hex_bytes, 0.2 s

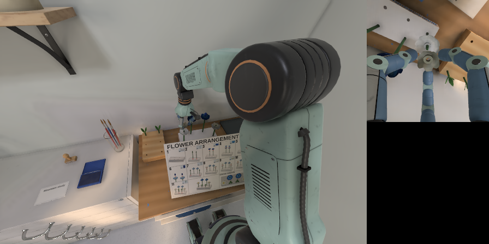R 6 491 454, 0 100 0, -99 0 -17, 36, tips 0 -26 147, 23 13 146, -22 13 146. Base. Camera 1509, 0 72 69, 100 0 0

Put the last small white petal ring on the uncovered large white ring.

7E77FD85C800800800D98800800800800800800800800800800800800
